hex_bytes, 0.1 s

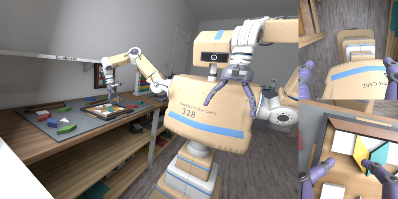R -219 292 979, 33 93 -14, -38 -1 -93, 48, tips 0 -33 146, 0 32 147. L 296 112 466, 0 100 0, -83 0 55, 126, tips 0 75 146, 0 -74 147. Base. Camera 1145, 3 24 97, 99 -11 0

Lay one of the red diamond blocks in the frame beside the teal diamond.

86F6F58388278487A49D7800800800800800800800800800800800800000800800800800800800800800800
